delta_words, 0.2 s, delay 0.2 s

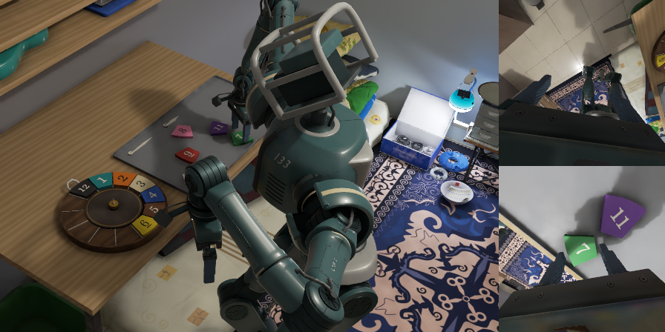R 54 1375 1756, 0 100 0, -47 0 88, 64. L -28 1025 910, 0 100 0, -21 0 98, 110. Base. Camera 1412, 4 65 76, 100 -6 0

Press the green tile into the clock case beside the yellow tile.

R down 13 near 2 L right 0 B500500500
